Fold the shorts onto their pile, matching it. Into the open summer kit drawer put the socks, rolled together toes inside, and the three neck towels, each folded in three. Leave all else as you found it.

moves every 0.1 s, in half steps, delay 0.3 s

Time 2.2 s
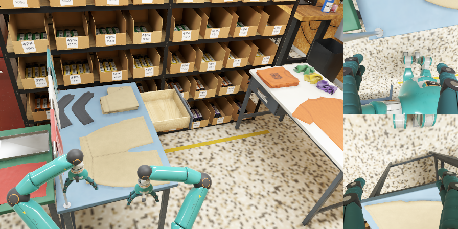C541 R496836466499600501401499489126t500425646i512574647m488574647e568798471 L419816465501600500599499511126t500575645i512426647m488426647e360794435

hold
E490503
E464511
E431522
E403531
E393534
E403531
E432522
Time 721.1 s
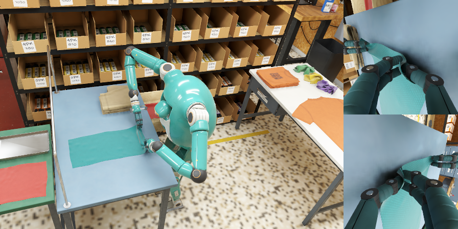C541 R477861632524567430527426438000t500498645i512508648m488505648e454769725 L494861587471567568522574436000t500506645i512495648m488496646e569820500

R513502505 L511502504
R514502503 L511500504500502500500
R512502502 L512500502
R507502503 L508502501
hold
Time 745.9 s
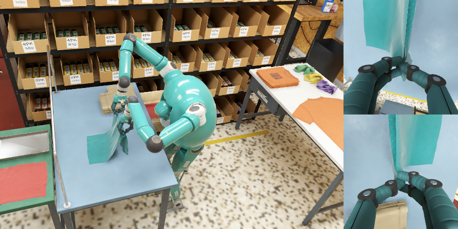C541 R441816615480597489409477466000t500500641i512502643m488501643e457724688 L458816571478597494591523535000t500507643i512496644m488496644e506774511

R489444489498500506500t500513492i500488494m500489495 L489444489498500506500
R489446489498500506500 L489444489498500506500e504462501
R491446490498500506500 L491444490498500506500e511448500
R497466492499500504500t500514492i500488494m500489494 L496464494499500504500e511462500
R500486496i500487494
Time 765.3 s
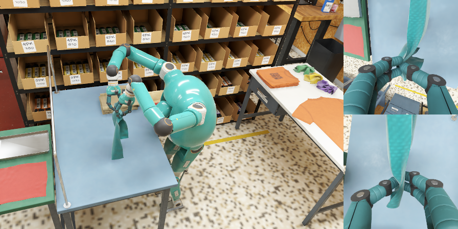C541 R441797602508590457409489459000t500488643i512504644m488506645e446750700 L455777563467594490588534534000t500507643i512496644m488496644e514746510

R498466503509506513500 L500486496
R500464504509504513500 L500486496
R500464504508504510500i500485493 L500484496e509482501
R499464502508504510500 L499484497e513476501
R500466500509504513500 L502484497499500502500e513478501
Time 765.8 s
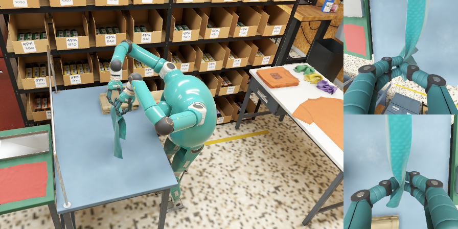C541 R440787603495593464409481462000t500488643i512503644m488506645e449742698 L456773562466594489587535533000t500507643i512496644m488496644e515744511

R501464498509504513500m500482491 L502484497
R501466498507504512500t500520490 L500486496
R499464497507504512500 L499486497
R499464497507506512500 L499484497501500503500
R501464498507506512500 L502484497
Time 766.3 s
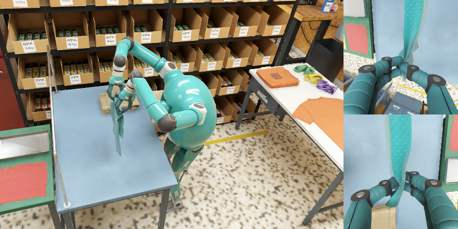C541 R440778603484595471410474464000t500488643i512503644m488506645e451735694 L456769561466593489587536533000t500507643i512496644m488496644e518739511

R501464498509504513500 L503484495
R501466498510504511500 L500484496
R501466498508504510500e517470478 L499484497
R499464497507504512500 L501486498499500502500
R501466498507504512500i500485492 L502486497
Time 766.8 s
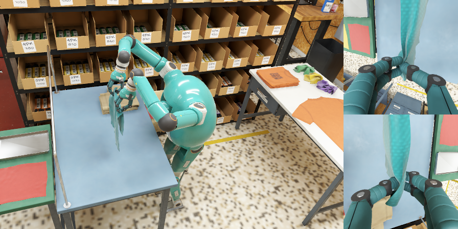C541 R440768603473594479412467466000t500488643i512503645m488506646e454728688 L456764560465593489587537533000t500507643i512496644m488496644e519738511

R500482500
hold
hold
hold
L500498500
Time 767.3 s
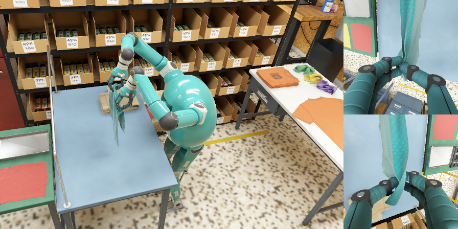C541 R439762603466593484413463467000t500489643i512503645m488506646e457723685 L456762560464593489587538533000t500507643i512496644m488496644e519737512

E499498
E491481
E478452
E464423
E458409
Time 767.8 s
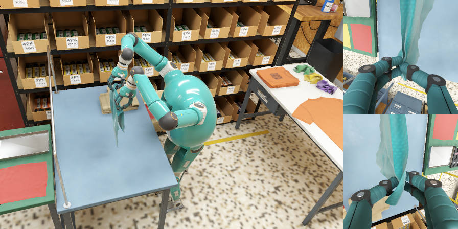C541 R440762603466593484413463467000t500489643i512503645m488506646e457723685 L456761560464593489586538533000t500507643i512496644m488496644e519737512

E462418
E475445
hold
hold
hold
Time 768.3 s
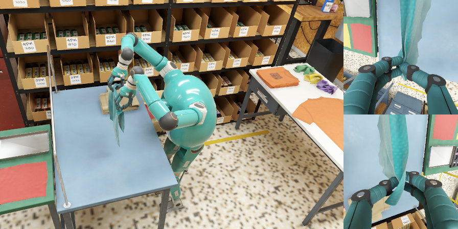C541 R439762603466593484413463467000t500489643i512503645m488506646e457723685 L456762560464593489587538533000t500507643i512496644m488496644e519737512

hold
hold
hold
hold
hold
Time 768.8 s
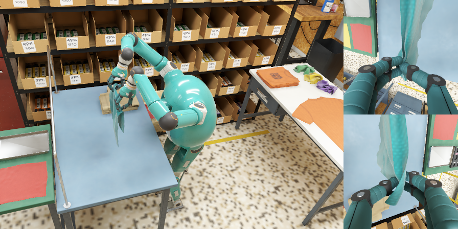C541 R439762603466593484413463467000t500489643i512503645m488506646e457723685 L456762560464593489587538533000t500507643i512496644m488496644e519737512

hold
hold
hold
hold
hold
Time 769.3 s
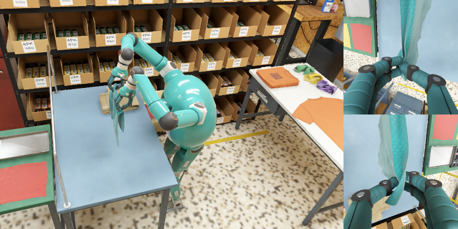C541 R439762603466593484413463467000t500489643i512503645m488506646e457723685 L456762560464593489587538533000t500507643i512496644m488496644e519737512

hold
hold
hold
hold
hold
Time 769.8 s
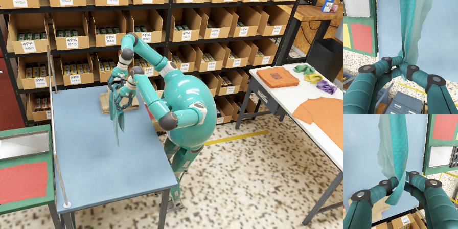C541 R439762603466593484413463467000t500489643i512503645m488506646e457723685 L456762560464593489587538533000t500507643i512496644m488496644e519737512

hold
hold
R500496500499500502500 L500492500
R500492500499500504500 L500484500499500502500e509482504
R500490500499500504500 L502480501499500504500e513476505
R501492503499500504500 L502480501499500504500e511480504
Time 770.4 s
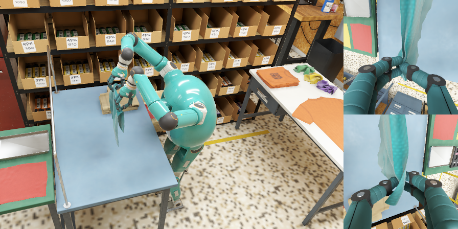C541 R439762603466593484413463467000t500489643i512503645m488506646e457723685 L456761560464593489587538533000t500507643i512496644m488496644e519737512

R502490501499500504500 L500482500499500504500
R500492500499500504500 L500482500499500504500
R500492500 L500482500499500504500
R500494500499500502500 L500482500
R500496500499500502500 L500490500499500502500
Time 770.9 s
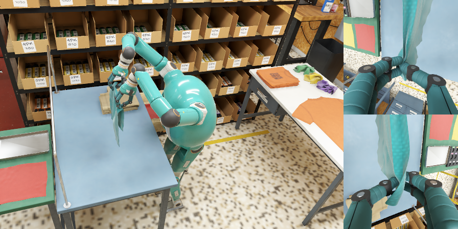C541 R439759603463591483415459467000t500489643i512503645m488506646e458723686 L456756560461591488585541533000t500507643i512496644m488496644e522732513

L499496502
hold
hold
hold
hold
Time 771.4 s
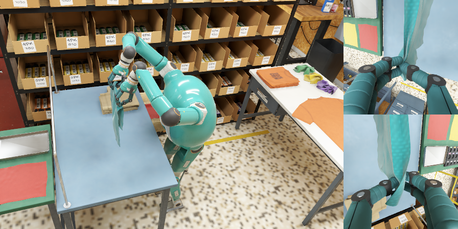C541 R439758603462591482415458468000t500489643i512503645m488506646e458722686 L456754560460591487585542533000t500507643i512496644m488496644e522731513

hold
hold
hold
hold
hold
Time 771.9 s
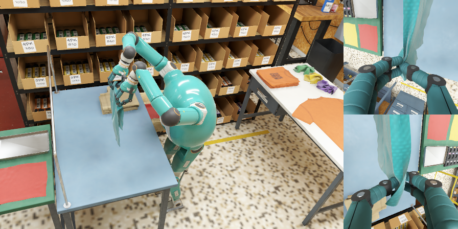C541 R439758603462591482415458468000t500489643i512503645m488506646e458722686 L456754560460591487585542533000t500507643i512496644m488496644e522731513

hold
B500500498
B500500493
B499499486
B499498478
B498498471
B498498464
B498498457
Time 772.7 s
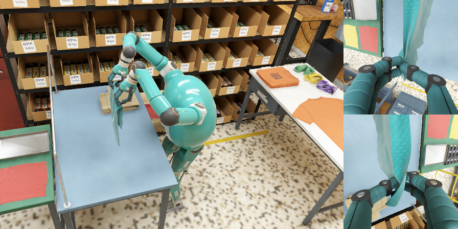C541 R439758606461591484414458470000t500489643i512503645m488506646e460722690 L454754563459591489586542530000t500507643i512496644m488496644e517731515

B498498451
L500500500 B497497446
B497496440
Lt500479488 B496496435
B496496430
